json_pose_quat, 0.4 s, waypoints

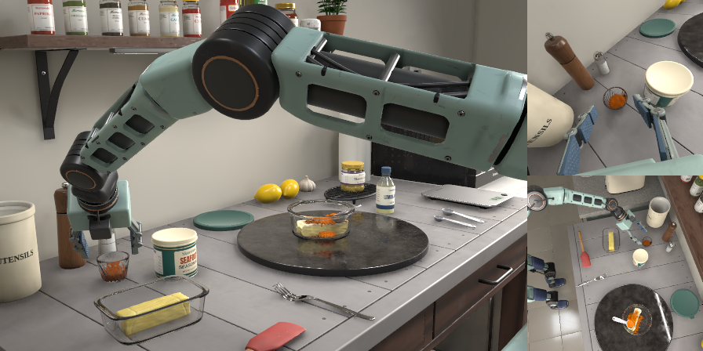R 837 13 83, 57 -42 -71, -59 -81 0, 79. Camera -41 544 422, 66 -72 -21, -74 -67 -2
{"arm": {"position": [0.837, 0.013, 0.083], "rotation": [0.119, 0.878, -0.287, 0.365], "gripper": 0.079}}

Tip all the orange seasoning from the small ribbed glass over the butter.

{"arm": {"position": [0.872, -0.013, 0.038], "rotation": [0.118, 0.878, -0.285, 0.366]}}
